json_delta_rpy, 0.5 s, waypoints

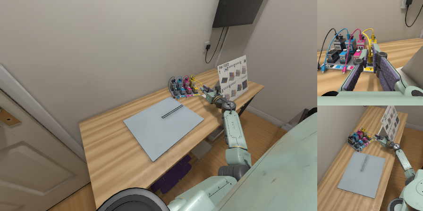R 632 -686 99, 96 -28 -6, -28 -96 0, 11. Base. Head -32 41. Camera 228 -44 527, 64 -39 -66, -52 -85 0

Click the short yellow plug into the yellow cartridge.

{"arm": {"position": {"x": 68.4, "y": -27.8, "z": 1.3}, "rotation": {"roll": -1.6, "pitch": -3.4, "yaw": 0.0}, "grip": 0.06}, "base": {"forward": -0.1, "left": -0.3, "turn_left": 0.0}}
